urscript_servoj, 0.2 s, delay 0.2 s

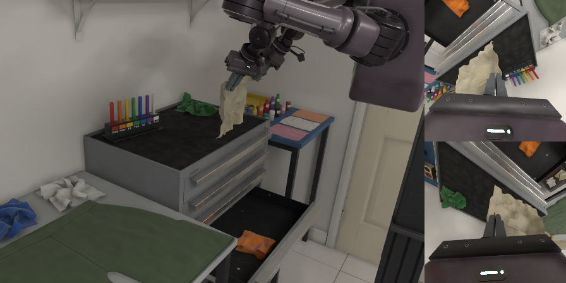R joints 113 39 -108 121 -67 -16 130, 504 -98 1224, 49 11 -86, -58 78 -23, 3. L joints 108 40 -103 121 -70 -18 130, 503 96 1224, 50 -11 -86, 57 78 24, 3. Torso joints 943. Base. Camera -101 1172 1545, 48 -79 -39, -84 -54 7
servoj([1.9648, 0.6876, -1.8923, 2.1149, -1.1608, -0.2727, 2.2735]) # right
rq_move(249) # right
servoj([1.8820, 0.7026, -1.7986, 2.1132, -1.2260, -0.3111, 2.2649]) # left
rq_move(249) # left
set_torso([0.943])
set_base([0.000, 0.000, 0.0000])

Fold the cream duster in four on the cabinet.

servoj([1.9652, 0.6867, -1.8927, 2.1148, -1.1627, -0.2737, 2.2748]) # right
rq_move(255) # right
servoj([1.8825, 0.7017, -1.7989, 2.1130, -1.2278, -0.3115, 2.2658]) # left
rq_move(248) # left
set_base([0.000, 0.000, 0.0002])
